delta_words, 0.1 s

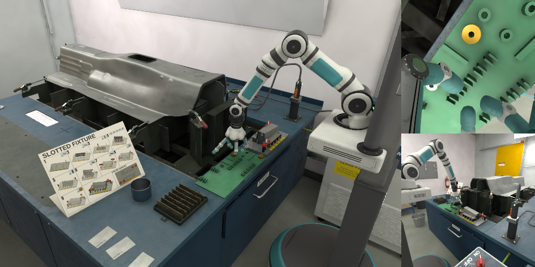R 182 911 1390, 0 100 1, 60 1 -80, 28, tips 0 -22 132, 112 -37 130, 13 18 133, -13 18 133, -112 -37 129. Base. Camera 996, 0 50 87, 100 0 0

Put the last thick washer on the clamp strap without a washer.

R left 42 down 6 near 24 ccw 17 open 1t500500500i500500500m500500500r500500500l500500500 B500500500
